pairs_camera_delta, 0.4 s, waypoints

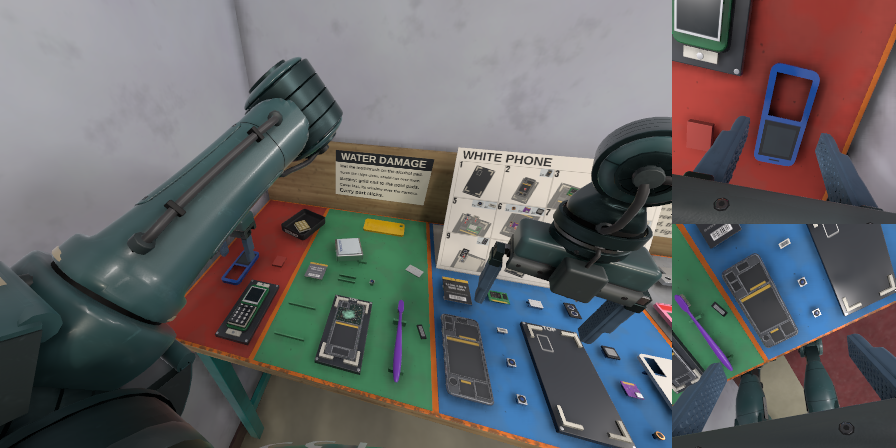R 258 115 339, 0 80 60, 87 29 -39, 110. L -243 71 632, 0 80 60, -97 -15 20, 61. Base. Head 29 37. Camera 488, 0 -80 -60

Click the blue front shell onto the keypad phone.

R: position x=+0 y=+0 z=+0 | L: position x=+0 y=+29 z=+23 rotation rx=+0.0 ry=-0.3 rz=+0.4 | head pan=-0.2 tilt=+0.0
